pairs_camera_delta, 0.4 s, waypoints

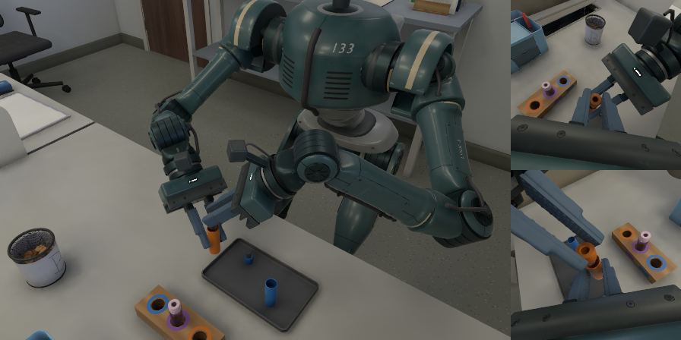R -75 122 688, 40 90 -14, -85 32 -42, 19. L -71 74 650, -75 45 48, 14 -60 79, 18. Base. Camera 1377, 0 -79 -61

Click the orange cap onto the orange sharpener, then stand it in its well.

R: position x=+0 y=+0 z=+0 grip=-19 | L: position x=+0 y=+9 z=+7 rotation rx=-5.5 ry=-0.5 rz=+0.7 grip=-18 | base forward=+0 left=+0 turn_left=+0.0
